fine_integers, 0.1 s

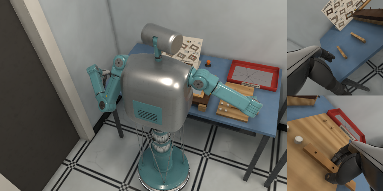R 365 -516 35, 0 0 -100, 100 -1 0, 37, tips 15 21 124, 21 73 125, 4 73 125. L 151 490 196, 0 0 -100, -100 0 0, 96, tips 15 12 123, 21 -106 124, 4 -106 125. Base. Camera -910 -423 1401, 60 35 -72, 41 -91 -9
36499,-51633,3523,22373,22052,-74,3693,1502,2072,12440,2148,7257,12550,379,7272,12511,15079,49012,19553,22214,-22215,0,9600,1517,1197,12310,2120,-10566,12424,411,-10619,12530,0,0,0

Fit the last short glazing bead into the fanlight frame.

36500,-51652,3542,22373,22047,-80,2758,1502,2672,12440,2149,6757,12550,379,6772,12511,15080,49007,19551,22214,-22214,1,9600,1516,1197,12310,2121,-10565,12424,411,-10619,12530,-2,-3,-1
